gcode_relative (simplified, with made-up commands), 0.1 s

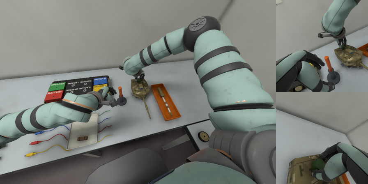R 576 -235 863, 0 1 -100, 48 -88 -1, 25, tips 14 19 105, 18 58 105, 3 56 105. L 418 -41 951, 2 -46 -89, -99 10 -8, 47, tips 13 -10 104, 17 -69 105, 3 -69 105. Base. Head -22 43. Camera 158 -31 1322, 55 -27 -79, -37 -93 6

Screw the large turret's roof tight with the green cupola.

T1 G91 G1 X0.7 Y0.0 Z0.1 A0.1 B0.2 C-7.8 S10.2
T2 G91 G1 X0.0 Y0.0 Z0.0 A0.0 B0.0 C0.0 S46.9
